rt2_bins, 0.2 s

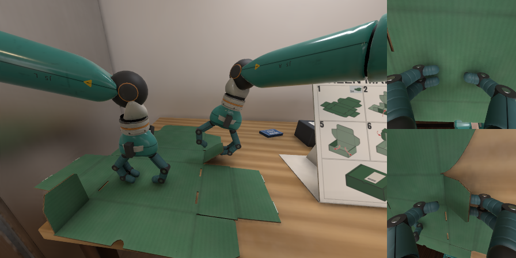R 585 5 38, 0 29 -96, 1 -96 -29, 42, tips 0 -30 129, 12 29 131, -12 29 131. L 463 180 2, 1 0 -100, -2 -100 0, 41, tips 0 30 129, 12 -29 130, -12 -28 130. Base. Head 8 23. Camera 198 12 272, 91 13 -39, 14 -99 0

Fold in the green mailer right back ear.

0 128 146 145 143 128 128 170 128 128 128 128 128 128 128 128 128 128 128 128 128 128 128 149 128 128 128 128 128 128 128 128 128 128 128 128 128 128
